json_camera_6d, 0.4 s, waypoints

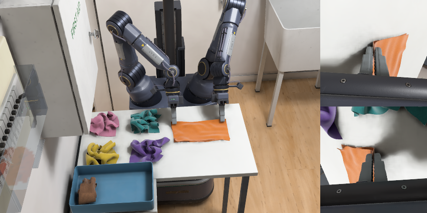R 64 67 1831, 6 99 12, 0 -12 99, 2. L 281 55 1828, 5 99 11, 0 11 -99, 3. Base. Camera 2169, -5 -75 -66
{"right": {"position": [0.064, 0.067, 1.831], "rotation": [-0.998, 0.058, 0.010, 0.003, -0.115, 0.993], "gripper": 0.002}, "left": {"position": [0.281, 0.055, 1.828], "rotation": [0.999, -0.054, -0.005, 0.001, 0.109, -0.994], "gripper": 0.003}, "base": [0.000, 0.000, 0.000]}

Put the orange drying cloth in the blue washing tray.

{"right": {"position": [0.063, 0.053, 1.832], "rotation": [-0.998, 0.057, 0.009, 0.002, -0.119, 0.993], "gripper": 0.016}, "left": {"position": [0.281, 0.040, 1.829], "rotation": [0.999, -0.054, -0.004, 0.003, 0.121, -0.993], "gripper": 0.016}, "base": [0.000, 0.000, 0.000]}
